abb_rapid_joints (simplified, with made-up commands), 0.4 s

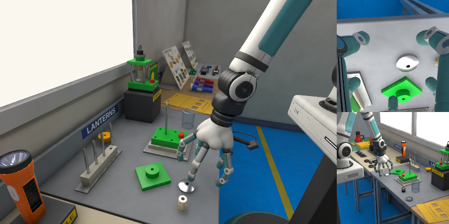R joints -17 20 137 -1 12 -11, 448 116 62, 19 5 -98, 86 48 20, 113, tips 0 -64 147, 62 -20 147, 38 52 147, -38 52 147, -61 -20 147. Torso joints 657. Camera 492 548 428, 13 -89 -43, -98 -17 5
MoveAbsJ [-16.8,19.7,136.7,-1.4,12.0,-10.7], v10, fine, tool0;
g_MoveTo 113.1;
Set_thumb [0.0,-64.4,147.0];
Set_index [61.7,-20.1,147.1];
Set_middle [37.8,52.5,146.9];
Set_ring [-37.6,52.5,146.9];
Set_little [-61.2,-19.7,146.8];
Set_torso [656.9];

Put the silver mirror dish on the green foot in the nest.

MoveAbsJ [-17.8,26.3,128.4,-0.1,24.3,-13.0], v100, fine, tool0;
g_MoveTo 113.2;
Set_thumb [0.0,-64.1,147.0];
Set_index [62.0,-20.3,147.0];
Set_middle [38.0,52.8,146.9];
Set_ring [-37.7,52.8,146.9];
Set_little [-61.0,-19.9,146.7];
